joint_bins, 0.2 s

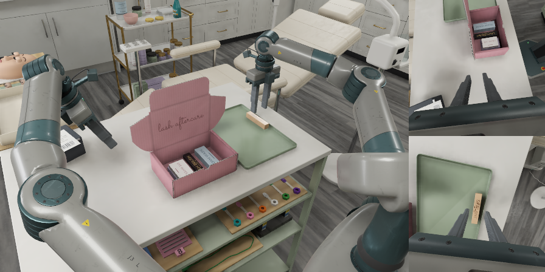R joints 112 56 -102 73 -80 100 -153, 650 -511 936, 0 0 -100, -16 -99 0, 45. L joints 110 15 -94 44 126 -96 -68, 748 78 1036, -9 -41 -91, -98 21 0, 34. Torso joints 524. Base. Camera 45 390 1597, 57 -56 -60, -70 -71 1

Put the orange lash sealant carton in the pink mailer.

125 129 128 131 127 124 129 90 128 128 128 128 128 128 128 67 128 128 128 128
